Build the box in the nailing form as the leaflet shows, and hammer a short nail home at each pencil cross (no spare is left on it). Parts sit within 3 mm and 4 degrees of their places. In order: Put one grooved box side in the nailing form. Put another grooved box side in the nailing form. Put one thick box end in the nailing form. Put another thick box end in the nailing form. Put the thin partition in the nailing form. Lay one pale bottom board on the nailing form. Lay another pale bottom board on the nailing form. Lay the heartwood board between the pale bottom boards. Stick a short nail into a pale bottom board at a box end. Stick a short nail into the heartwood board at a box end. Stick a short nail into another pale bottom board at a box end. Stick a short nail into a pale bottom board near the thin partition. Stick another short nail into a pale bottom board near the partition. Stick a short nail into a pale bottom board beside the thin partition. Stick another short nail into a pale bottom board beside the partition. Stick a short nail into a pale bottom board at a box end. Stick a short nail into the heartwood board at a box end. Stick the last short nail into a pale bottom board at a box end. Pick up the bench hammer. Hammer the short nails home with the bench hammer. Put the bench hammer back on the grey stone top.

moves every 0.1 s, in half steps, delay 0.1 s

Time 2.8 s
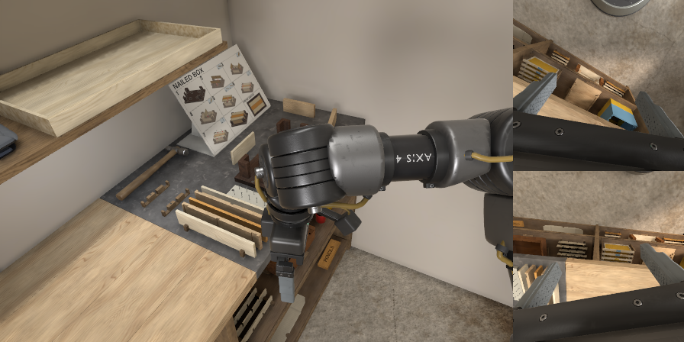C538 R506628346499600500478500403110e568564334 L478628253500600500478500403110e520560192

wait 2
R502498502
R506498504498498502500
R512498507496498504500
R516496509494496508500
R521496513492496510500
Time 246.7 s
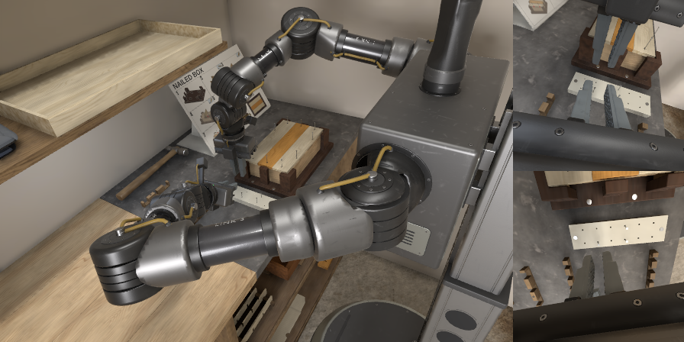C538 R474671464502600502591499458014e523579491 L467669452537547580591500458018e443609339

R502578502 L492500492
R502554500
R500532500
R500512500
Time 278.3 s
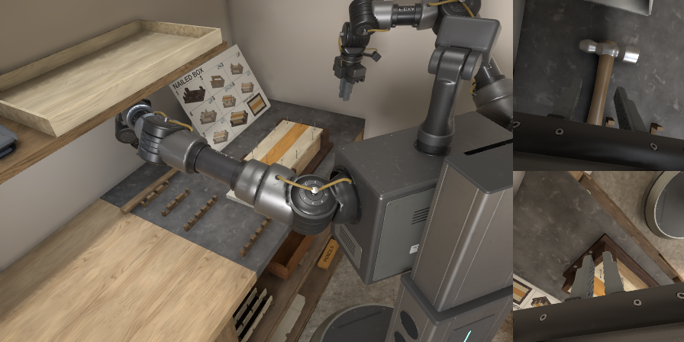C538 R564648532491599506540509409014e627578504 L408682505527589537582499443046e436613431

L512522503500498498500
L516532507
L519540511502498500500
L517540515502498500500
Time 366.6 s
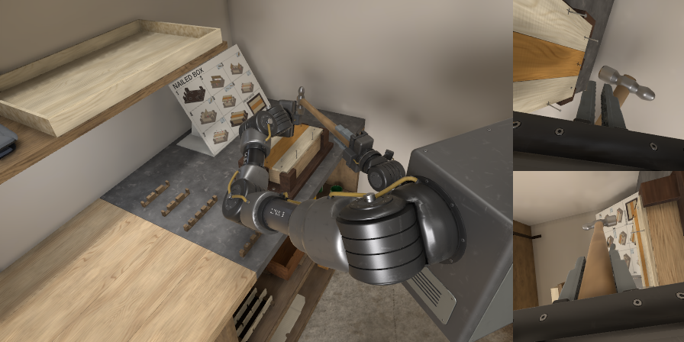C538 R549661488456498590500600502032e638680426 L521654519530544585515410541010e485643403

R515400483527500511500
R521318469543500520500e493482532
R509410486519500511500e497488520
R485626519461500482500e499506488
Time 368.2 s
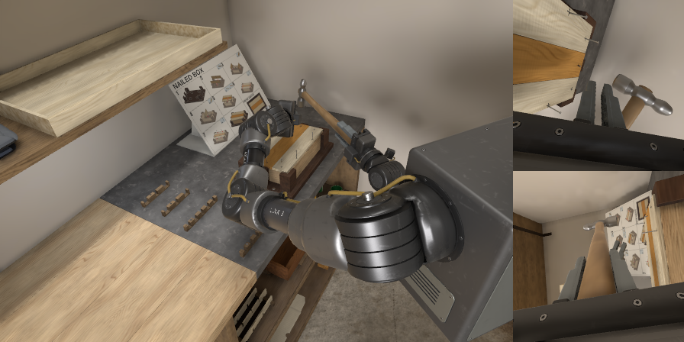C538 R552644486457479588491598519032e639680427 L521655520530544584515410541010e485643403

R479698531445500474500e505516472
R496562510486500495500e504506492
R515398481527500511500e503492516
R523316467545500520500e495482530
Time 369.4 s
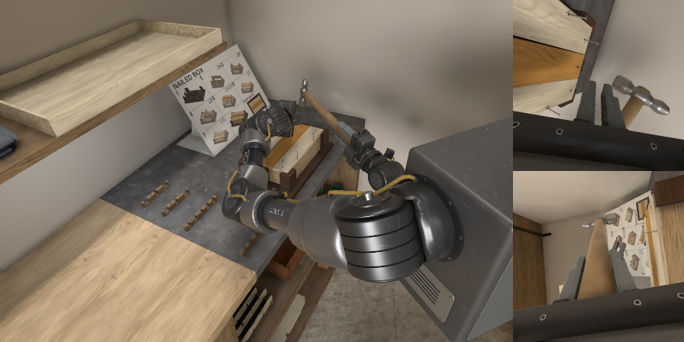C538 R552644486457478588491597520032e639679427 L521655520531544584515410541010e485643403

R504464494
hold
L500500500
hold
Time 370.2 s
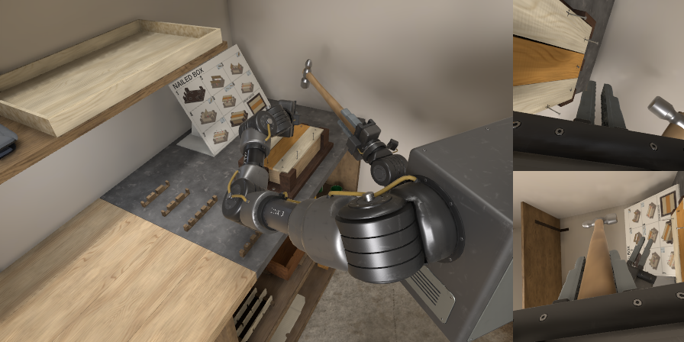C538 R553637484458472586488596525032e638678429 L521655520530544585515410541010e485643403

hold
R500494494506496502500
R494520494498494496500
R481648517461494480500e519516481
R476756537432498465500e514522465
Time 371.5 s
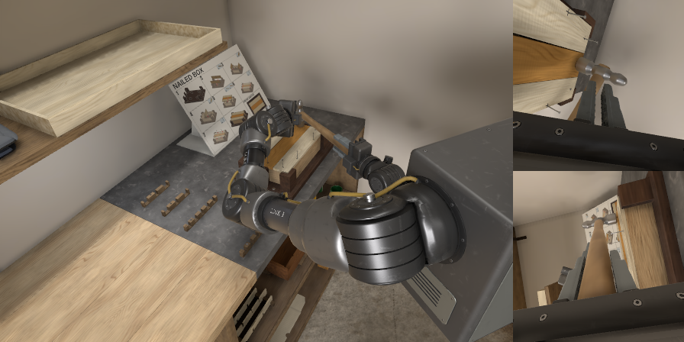C538 R549664488453500588500600500035e641680427 L521655519530544585515410541010e485643403

R519348475535500516500e493486522
R515336475539500520500e487482527
R498514502494500498500e498498500
R481696529445500472500e507514476
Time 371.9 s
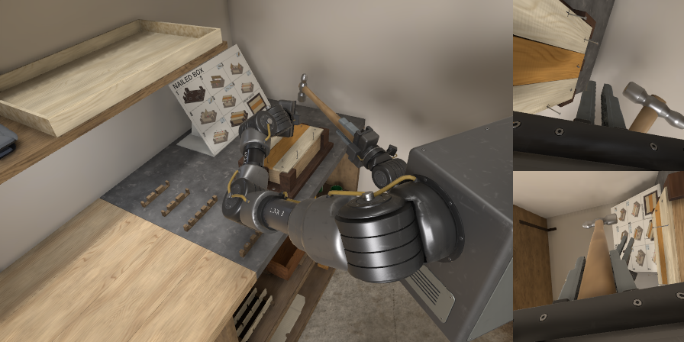C538 R552643484454477586490597521032e641679429 L521655520531544585515410541010e485643403

R491658524457502478500e507514478
R508466498510502506500e500498504
R519348473537500518500e495488522
R517336473539500520500e489482527
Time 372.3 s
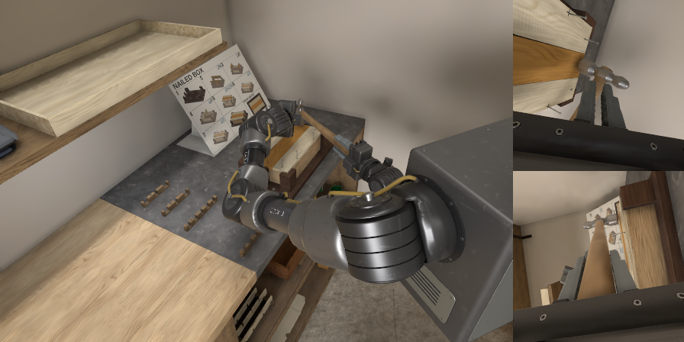C538 R551658487453491588497600508032e642680427 L521655520530544584515410541010e485643403

R498514502494500496500e500500498
R481696531445500472500e507516476
R489658525457500478500e509516480
R508464496512500507500e502498506
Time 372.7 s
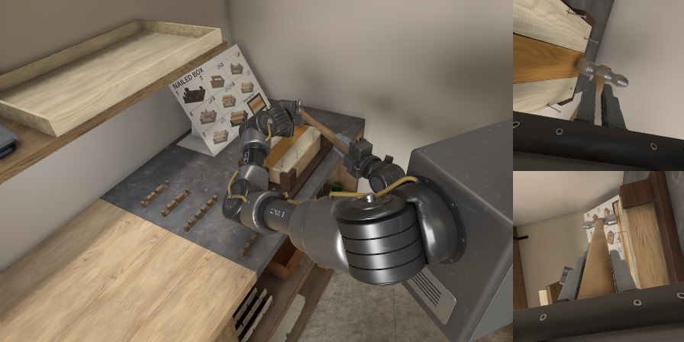C538 R549664488453500588500600500035e641680427 L521655519530544585515410541010e485643403

R519350475537500516500e495486522
R517336475539502520500e489482527
R498516502494500496500e498500498
R481696529445500474500e507514476
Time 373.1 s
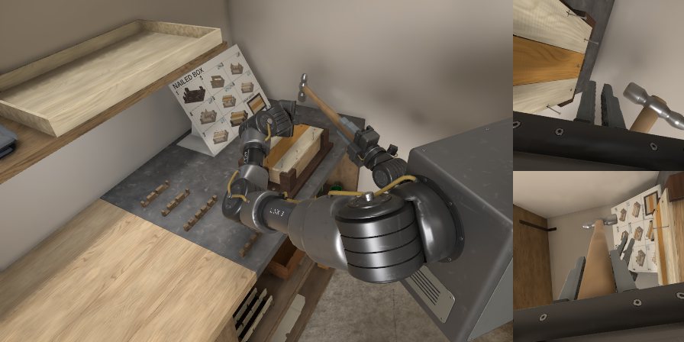C538 R552644485454479586491598519032e641679430 L521655520530544584515410541010e485643403

R489656525459500480500
R508462498512502507500
R519350473537500516500
R517336473541500520500e489482529
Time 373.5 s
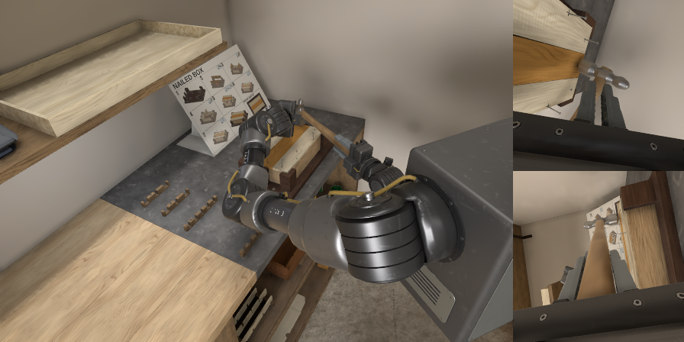C538 R551658487453491588496600508032e642680427 L521655520530544584515410541010e485643403

R498516502494500498500e500498504
R481696531445500472500e507514480
R489660525457500478500e509514478
R508464496512500505500e502498504
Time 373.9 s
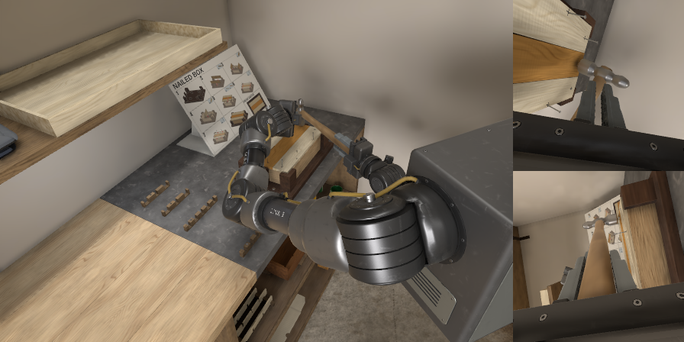C538 R550664488453500588500600500035e642680428 L521655520530544585515410541010e485643403

R519350473537500518500e495486522
R521312469547500524500e487478533
R513370477537500518500
R508440490
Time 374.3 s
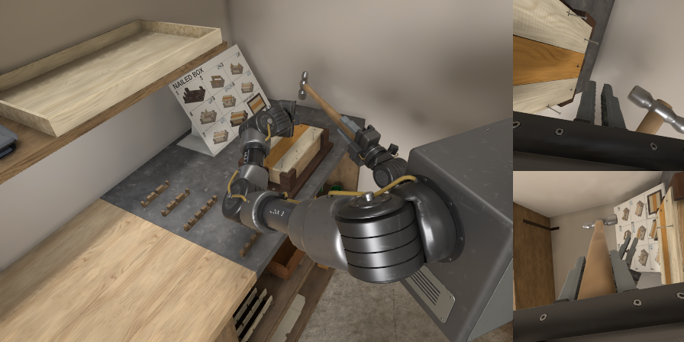C538 R553639484455473585488596524032e641678431 L521655520531544585515410541010e485643403

hold
R500496500
hold
hold
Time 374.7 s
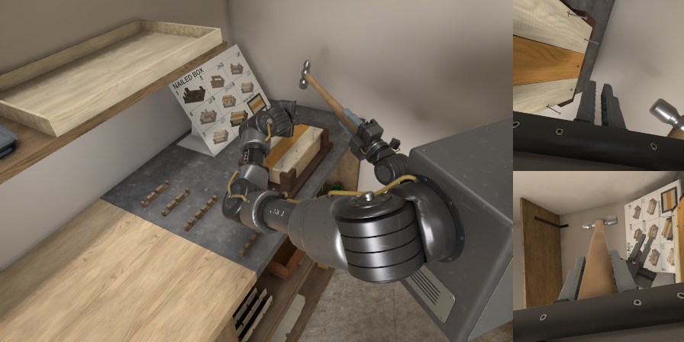C538 R553636483455471584487596526032e641677432 L521655520530544584515410541010e485643403

hold
hold
R500498500
hold
hold
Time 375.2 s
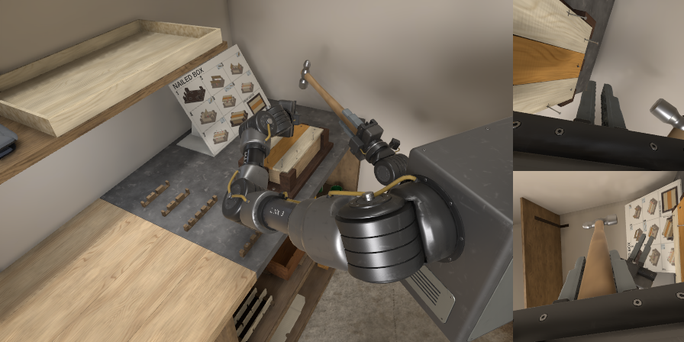C538 R553636483455471584487596526032e641677432 L521655520530544585515410541010e485643403

hold
R481646525461502482500e501518472
R468760541426504465500e498524458
R481682527449504474500
R504462494510502506500
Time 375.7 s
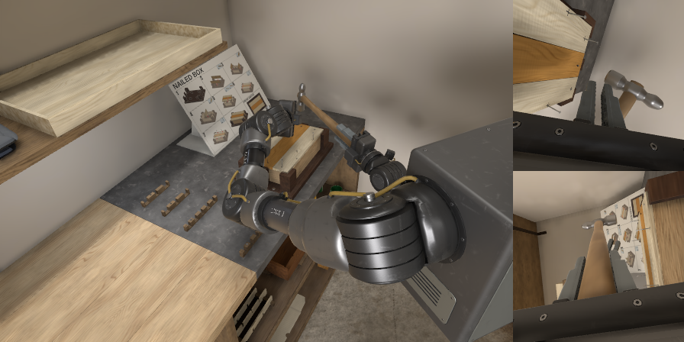C538 R550660487454496589499600504032e641680428 L521655520530544585515410541010e485643403

R517348475537500516500
R515334475539500520500e488494509
R498514502492500496500
R483698529443500472500
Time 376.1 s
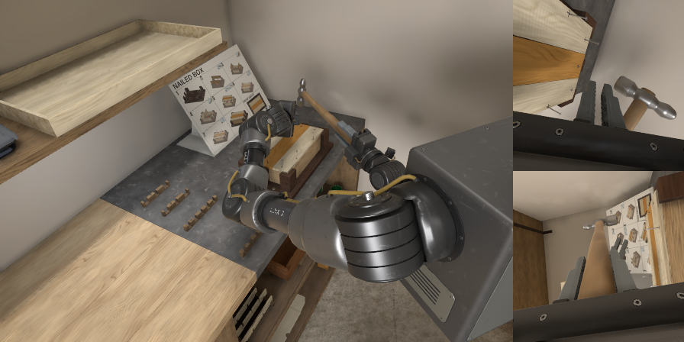C538 R551644485455478587491598519032e639679428 L521655520530544584515410541010e485643403

R489660523457500478500
R506468496512500505500e502498506
R517350475537500516500e495486528
R517336475539500520500e489480532
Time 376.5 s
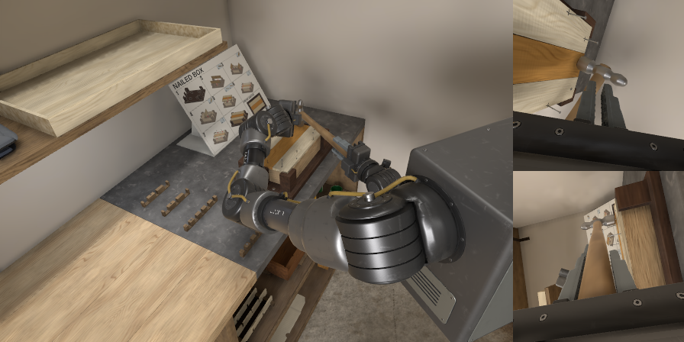C538 R550661487454493589498600506032e641682424 L521655520530544585515410541010e485643403

R498516500492500496500e498498500
R481696529443500472500e505514474
R489658525457500478500e507514478
R506464496512500507500e502498504
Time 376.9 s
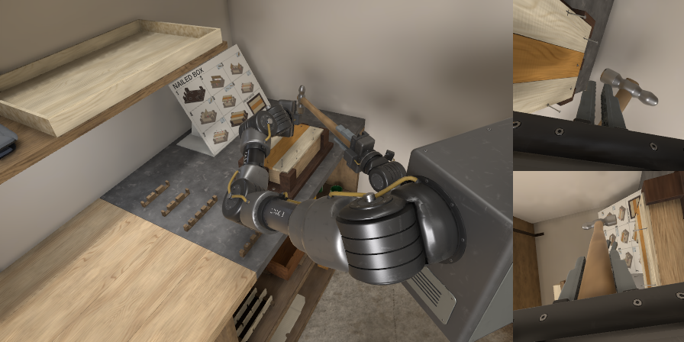C538 R550660487454497589499600503032e640681425 L521654519530544585515410541010e485643403

R519348475537500518500e495488522
R517334473541500520500e489482529
R498520502494500496500e498500500
R481698531445500472500e505514474
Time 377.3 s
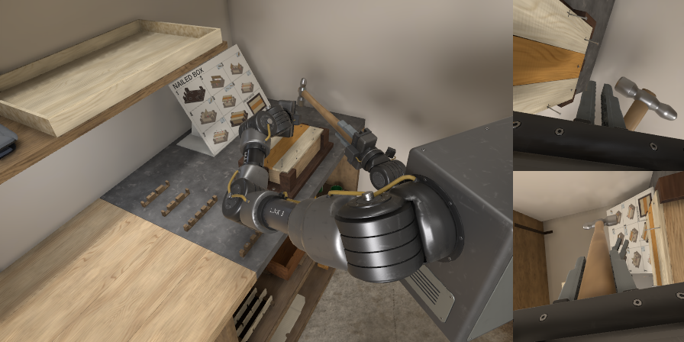C538 R552644485455479587491598519032e640680427 L521655520531544584515410541010e485643403

R489658525457502480500e507514478
R506464496510500506500
R519348475535500516500
R517336475539500520500
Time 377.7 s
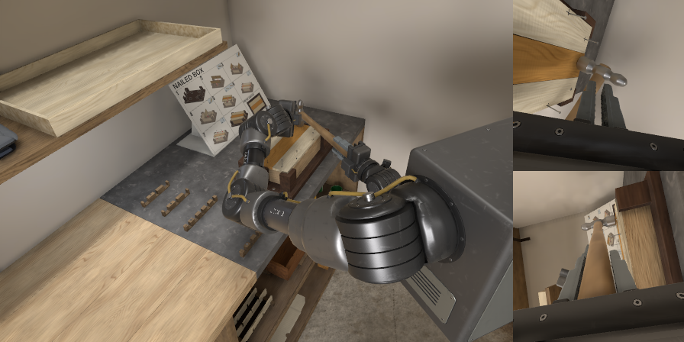C538 R550661487454493589497600506032e641681425 L521655520530544585515410541010e485643403

R498520502492500496500e498500498
R481700529443500472500e505514478
R489656525459502478500e507512482
R506462496514502507500e500496506
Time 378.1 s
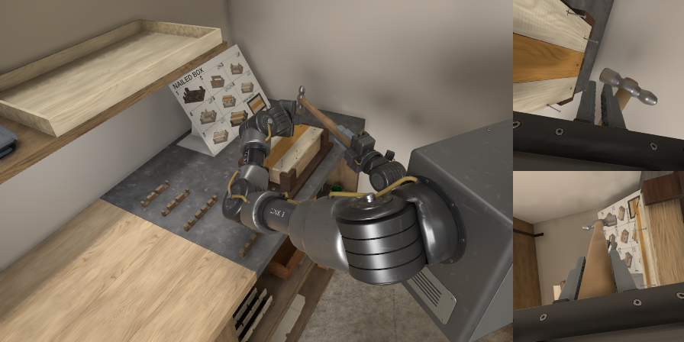C538 R550660487454498589499600502032e640681425 L521655519530544585515410541010e485643403

R517348475539500518500
R517334473541500522500
R498516502494500496500e500500500
R481700531443500472500e507514476
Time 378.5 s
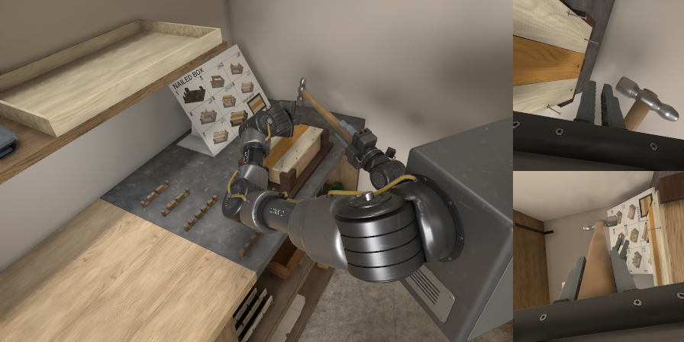C538 R551647486455481587492598517032e640679428 L521655520530544584515410541010e485642403

R487658525457500478500e509514480
R506464496512500505500e502498504
R519348473537500516500e495488524
R519310471547500524500e488478535
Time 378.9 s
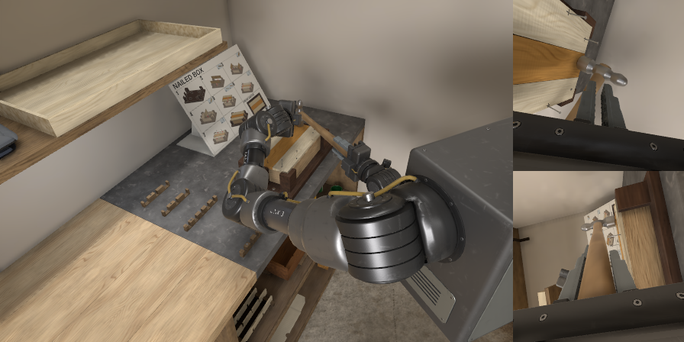C538 R550661488454494589498600506032e641681425 L521655520530544584515410541010e485643403

R513366475537500518500
R505438488
hold
hold
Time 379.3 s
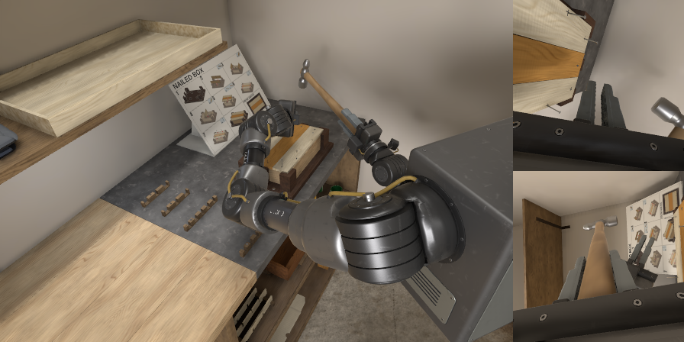C538 R553636483456471585487596526032e639678429 L521655520530544585515410541010e485643403

hold
hold
R500496498506502504500
R498522504498502500500
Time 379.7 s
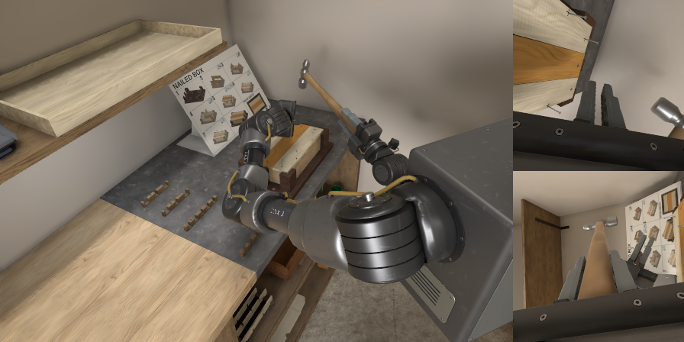C538 R553636484456471585487596526032e639678429 L521655520530544585515410541010e485643403

R483648525461502482500
R474754539430500467500e506522462
R487662523457502480500e505514478
R506460494516502507500e502496510
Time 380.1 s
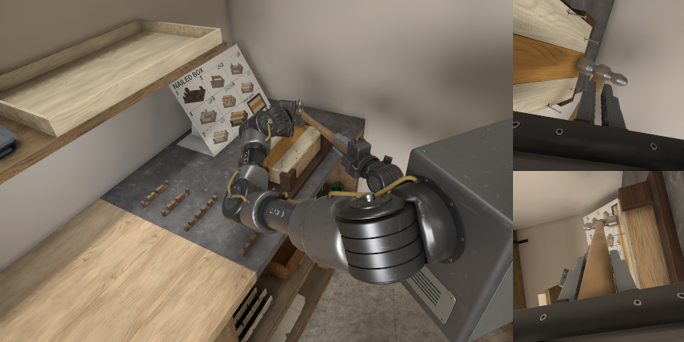C538 R549665488455500590499600499035e639681424 L521655520530544585515410541010e485643403

R519346475539500516500e495486524
R517332475541500520500e491482528
R496514502492500498500e500500498
R479696527443500474500e503516474
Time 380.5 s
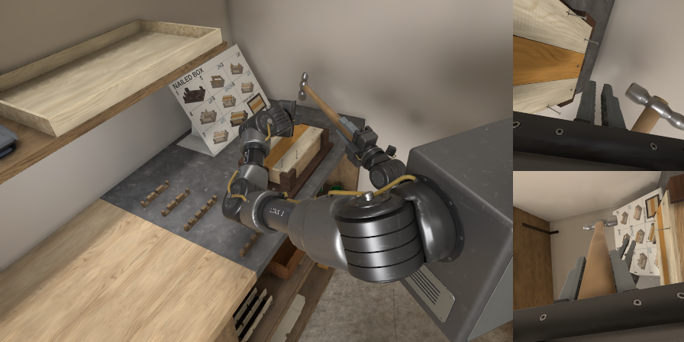C538 R552642485457477587490597521032e639679427 L521655520530544585515410541010e485643403

R487656523457500478500
R506466496512500505500
R519346477537500516500
R517334475539500520500e491480530
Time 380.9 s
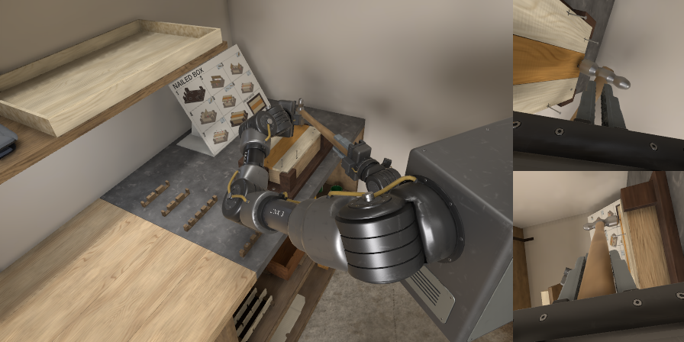C538 R550658487456490589496599509032e640681425 L521655520530544584515410541010e485643403

R498514500494500498500e500498502
R479698527445500472500e505514476
R487660523457500478500
R506464496510500506500
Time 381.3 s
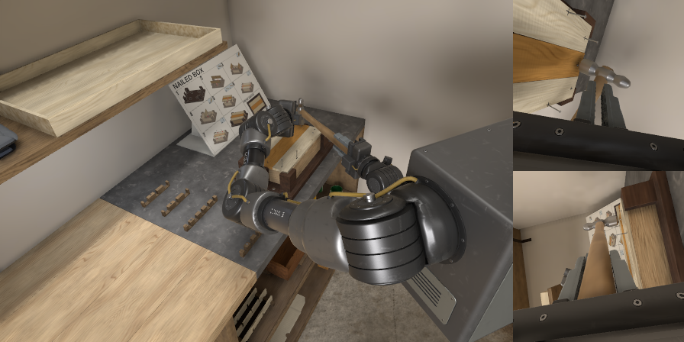C538 R549664488456499590499600500034e639681425 L521655520530544585515410541010e485643403

R519346475537500516500
R519332475541500520500e491480530
R498516502494500498500e500498502
R479700529443500472500e505514476
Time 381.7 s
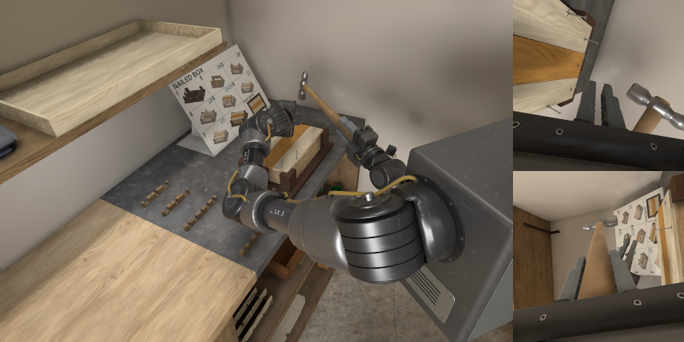C538 R552642485457476587489597522032e639679428 L521655520530544585515410541010e485643403

R485660523457500478500e505514478
R506462496512500507500e502498506
R519348475537500518500e497486524
R519334475541500520500e491482528
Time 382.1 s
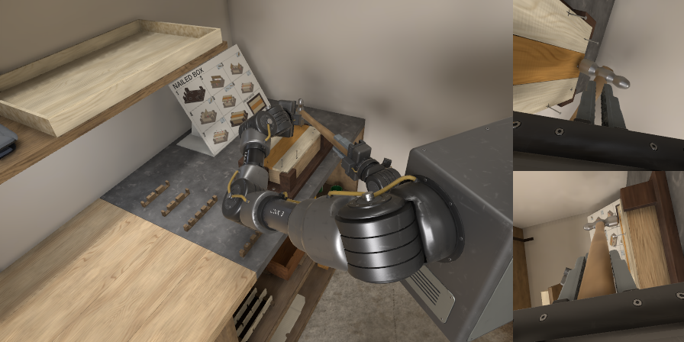C538 R550657487456490589496600509032e640681425 L521655520530544584515410541010e485643403

R498516500494500496500e498500498
R479700529443500472500e503516472
R487658523457500478500e505514476
R506464496510500506500e500498506
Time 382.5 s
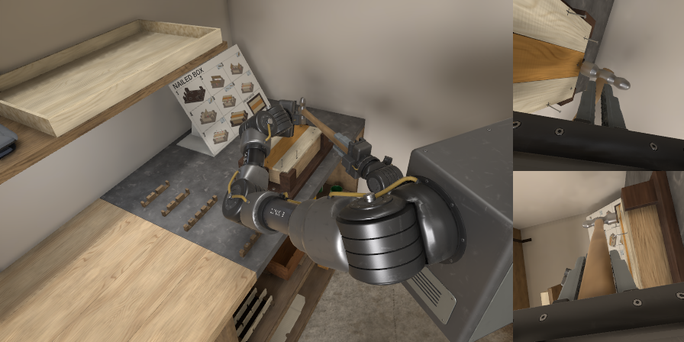C538 R549665488456500590499600500035e639680426 L521655520530544585515410541010e485643403

R519346475537500516500e497486526
R517332473541500522500e491482530
R496516500496500498500e500500498
R479698529445500472500e505516474
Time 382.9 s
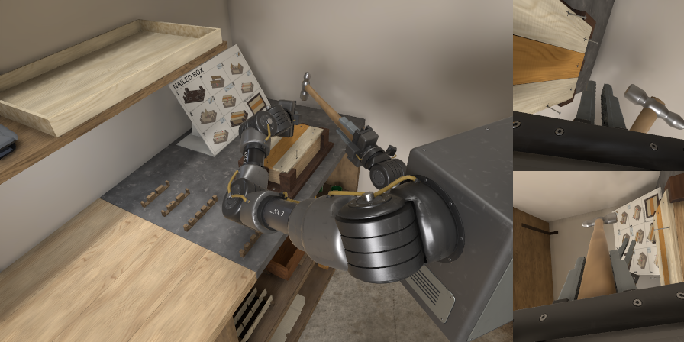C538 R552642485457477587489597521032e639679428 L521655520530544585515410541010e485643403

R487660525457500478500
R506462496512500505500
R519346475537500516500
R519308469547500524500
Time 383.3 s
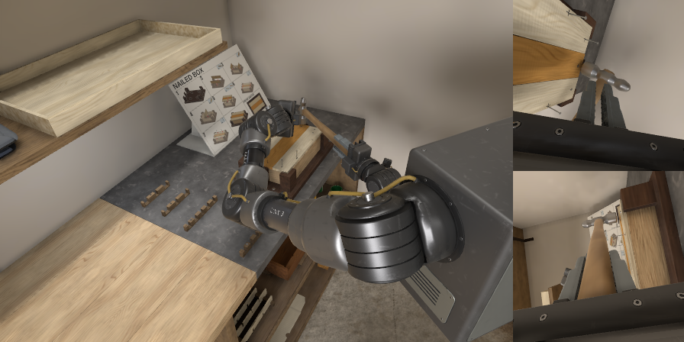C538 R550657487456490589496599509032e640681425 L521655520530544584515410541010e485643403

R515368475535500518500
R505440488518500509500
R502490500
hold
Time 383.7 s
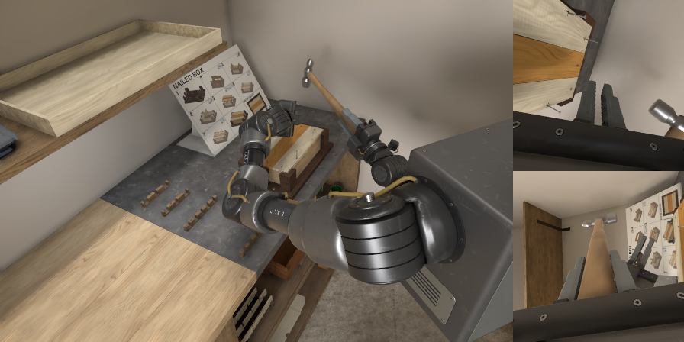C538 R553636484458471586487596526032e638678429 L521655520530544585515410541010e485643403

hold
R496496494506496502500
R490520498500492496500
R479648523463494480500
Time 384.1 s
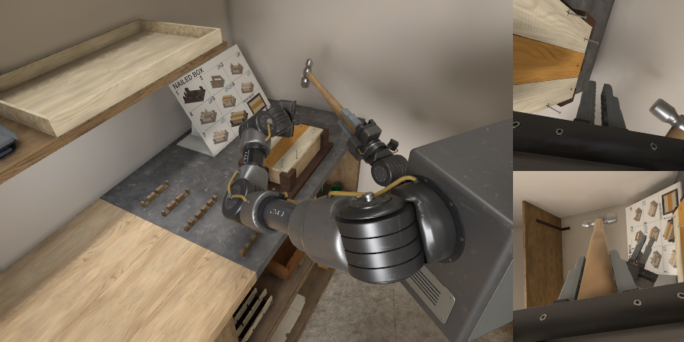C538 R552636483456471585487596526032e638678429 L521655520530544585515410541010e485643403

R478754543432498465500e518522465
R491664524457502478500e509516476
R508460494514502507500e502496506
R517346471539500518500e493488520
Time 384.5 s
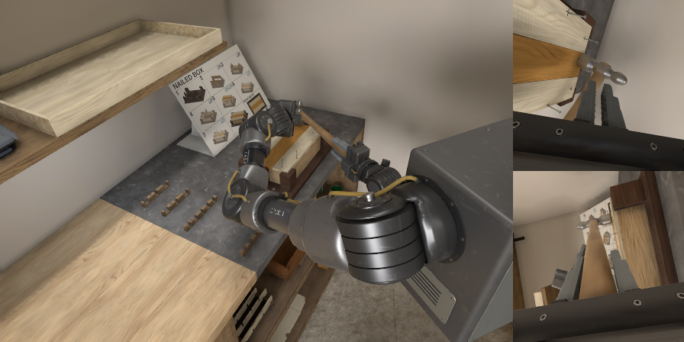C538 R549664488452496588498600504032e642681425 L521655520530544585515410541010e485642403

R515332473541500520500e487482527
R498516502492500496500e498500500
R483696531443500472500e507514476
R491656524457500480500e509514480
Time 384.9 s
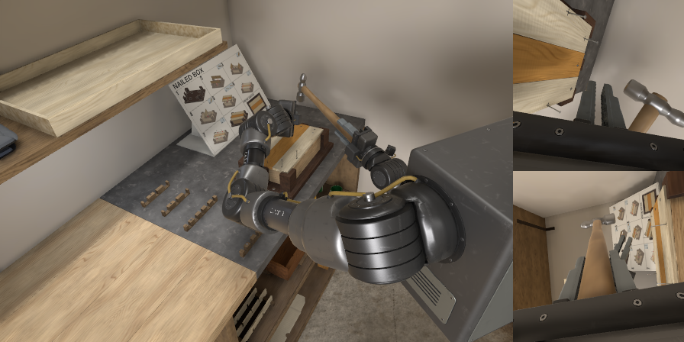C538 R550652486453487587495599512032e640679428 L521655520530544585515410541010e485643403

R508466496512502505500e502498504
R517346471537500516500e493488522
R515332473541500520500e487482527
R498514502494500498500
